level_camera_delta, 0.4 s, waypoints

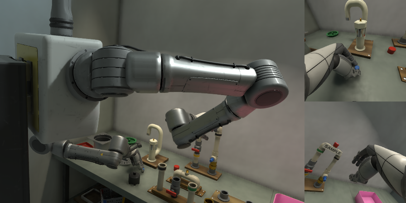R 285 342 952, 53 77 36, 64 -64 43, 37, tips 14 24 134, 26 77 136, 7 77 135, -11 44 71. L 5 616 1088, 51 86 1, 2 0 -100, 7, tips 16 -33 135, 17 -66 136, 7 -47 80, -11 -43 71. Base. Camera 633, 2 23 97, 100 -9 0

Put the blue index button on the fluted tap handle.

R500500500500500500499t500500500i500501500r500500500 L500501501500500500493t501490498i501510498m500500498r500500498 B500500500
